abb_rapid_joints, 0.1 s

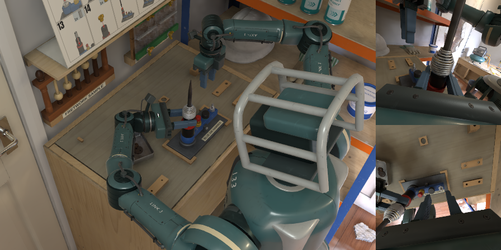R joints 115 59 -107 100 -76 93 38, 454 -310 1074, -1 0 -100, 2 -100 0, 36. L joints 78 -4 -103 45 -2 78 74, 421 -182 1026, -62 -78 -9, -78 63 0, 36. Torso joints 419. Base. Camera -122 599 2101, 38 -53 -76, -79 -61 4
T_ROB_R: MoveAbsJ [115.4,59.0,-107.1,100.0,-76.0,92.9,38.4], vmax, fine, tool0;
T_ROB_R: g_MoveTo 35.7;
T_ROB_L: MoveAbsJ [78.5,-4.1,-102.5,44.7,-1.6,77.8,74.5], vmax, fine, tool0;
T_ROB_L: g_MoveTo 36.1;
Set_torso [418.8];
Set_base [0.0,0.0,0.0];

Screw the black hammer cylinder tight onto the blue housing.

T_ROB_L: MoveAbsJ [78.4,7.2,-100.9,66.3,-0.4,53.7,74.2], vmax, fine, tool0;
T_ROB_L: g_MoveTo 45.7;
